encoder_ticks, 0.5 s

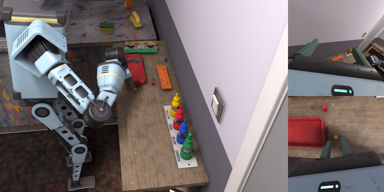R joints 50 46 -52 133 -136 99 60, 384 -197 963, 36 4 -93, 11 -99 0, 32. L joints 85 75 -55 126 91 -25 -165, 472 211 1313, 68 -73 -11, -72 -68 13, 110. Torso joints 505. Base. Camera 178 -1293 1898, 18 72 -68, 97 -24 0
2621,2573,1451,3563,497,3176,2733,32,3017,2905,1419,3478,3079,1768,173,110,505,0,0,2048

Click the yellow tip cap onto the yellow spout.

2594,2564,1427,3506,450,3117,2707,32,3016,2905,1419,3478,3079,1768,173,110,505,0,0,2048
